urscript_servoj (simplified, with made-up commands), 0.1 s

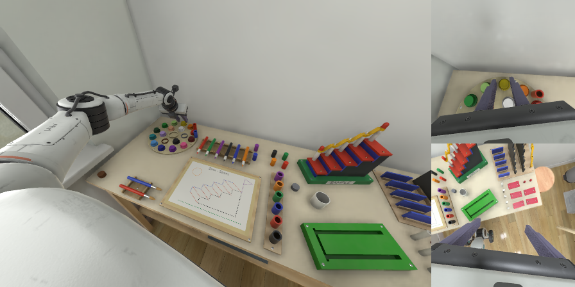R joints 14 109 20 113 -64 105 -137, 329 -419 1107, 17 -4 -98, -26 -97 0, 128. L joints 79 51 -95 47 81 -43 23, 681 559 794, 52 19 -83, 35 -94 0, 37. Torso joints 303. Base. Head 29 43. Camera 143 40 1277, 64 35 -68, 48 -88 0
right: servoj([0.2471, 1.9032, 0.3545, 1.9673, -1.1223, 1.8379, -2.3861])
right: rq_move(0)
left: servoj([1.3740, 0.8822, -1.6553, 0.8144, 1.4134, -0.7546, 0.4064])
left: rq_move(181)
set_torso([0.303])
set_base([0.000, 0.000, 0.0000])
set_head([0.4991, 0.7536])

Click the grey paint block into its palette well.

left: servoj([1.4362, 0.9294, -1.6643, 0.9623, 1.3436, -0.8294, 0.5106])
set_base([0.000, 0.000, -0.0007])
set_head([0.4972, 0.7535])
